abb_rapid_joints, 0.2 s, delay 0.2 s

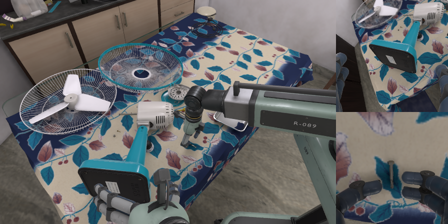R joints 23 75 50 0 -75 96, 468 -350 782, 0 0 -100, -49 -87 0, 25, tips 0 -22 130, 12 21 130, -12 21 130. L joints -6 102 16 37 -66 12, 591 -25 1082, 48 -61 -63, -88 -31 -37, 126, tips 0 75 145, 12 -74 147, -12 -74 147. Torso joints 637. Camera 514 117 1488, 6 -66 -75, -100 -7 -2
T_ROB_R: MoveAbsJ [23.3,75.2,49.7,0.0,-75.0,96.1], vmax, fine, tool0;
T_ROB_R: g_MoveTo 25.2;
T_ROB_R: Set_thumb [0.0,-21.7,129.7];
T_ROB_R: Set_index [11.5,20.6,130.3];
T_ROB_R: Set_middle [-11.5,20.6,130.3];
T_ROB_L: MoveAbsJ [-6.1,101.8,16.4,37.4,-66.5,11.7], vmax, fine, tool0;
T_ROB_L: g_MoveTo 126.1;
T_ROB_L: Set_thumb [0.0,75.2,145.4];
T_ROB_L: Set_index [11.5,-74.1,146.5];
T_ROB_L: Set_middle [-11.5,-74.1,146.5];
Set_torso [637.2];

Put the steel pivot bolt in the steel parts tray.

T_ROB_R: MoveAbsJ [23.5,71.0,58.9,0.0,-70.9,96.6], vmax, fine, tool0;
T_ROB_R: g_MoveTo 25.3;
T_ROB_R: Set_thumb [0.0,-21.2,129.0];
T_ROB_R: Set_index [11.5,20.8,130.3];
T_ROB_R: Set_middle [-11.5,20.8,130.3];
